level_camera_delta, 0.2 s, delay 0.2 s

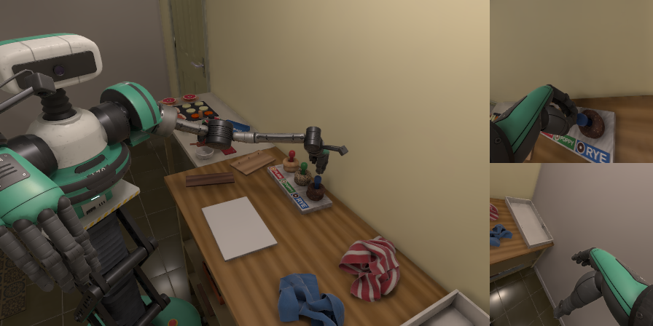R -232 304 267, 0 100 0, 85 0 -53, 96, tips 15 -12 123, 21 106 124, 4 106 125, -13 107 122, -28 104 102. L 293 690 987, 0 100 1, -50 1 -87, 0, tips 16 -46 120, 23 -55 124, 5 -53 122, -10 -40 64, -21 -39 58. Base. Camera 841, 0 55 83, 100 0 0

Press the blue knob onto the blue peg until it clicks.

R500500500 L500508500500500500508t499511504i501496502m501495503r500500502l500500501 B500500500
